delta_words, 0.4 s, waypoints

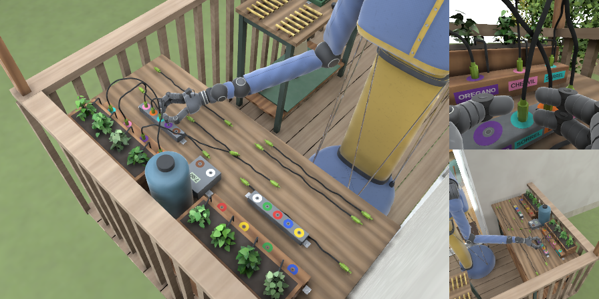R -273 1304 1124, -94 17 -28, -28 3 96, 24, tips 0 -24 159, 15 23 160, -15 23 160. Base. Camera 2195, 0 81 58, 100 0 0

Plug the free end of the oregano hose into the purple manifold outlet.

R right 104 up 61 away 16 tipnear 4 ccw 10 tipright 14 close 1t500499500i500500500m500500500 B500500500
